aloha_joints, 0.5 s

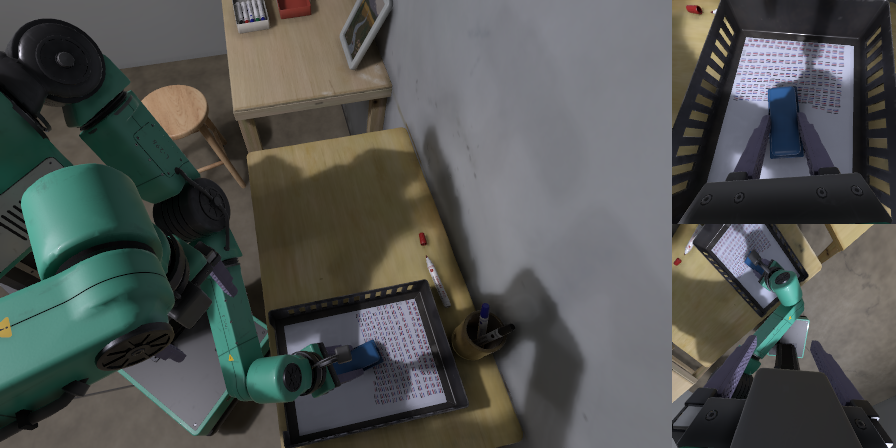R joints 120 8 -108 79 -58 84 -115, 385 68 403, 0 0 -100, 0 -100 0, 80. L joints 32 3 -58 47 -5 -75 -70, 533 178 36, 31 49 -81, 85 -53 0, 39. Torso joints 859. Camera 584 57 854, -27 39 -88, 83 55 -1
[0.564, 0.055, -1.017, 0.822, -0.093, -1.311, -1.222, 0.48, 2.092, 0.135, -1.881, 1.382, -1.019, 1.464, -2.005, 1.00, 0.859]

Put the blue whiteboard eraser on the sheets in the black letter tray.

[0.570, 0.047, -1.017, 0.804, -0.090, -1.310, -1.216, 0.75, 2.092, 0.135, -1.881, 1.383, -1.019, 1.464, -2.005, 1.00, 0.859]
